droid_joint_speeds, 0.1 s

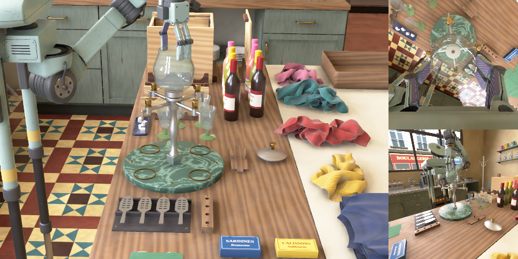R joints -51 120 56 97 52 115 -99, 602 -59 383, 0 0 -100, 57 -82 0, 93. Torso joints 619. Base. Camera 671 -1638 858, 0 91 -42, 100 1 2

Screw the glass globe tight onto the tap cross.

[-0.02, -0.03, -0.01, 0.03, 0.01, 0.00, 2.05, 0.31, 0.008, 0.000, 0.000, 0.00]
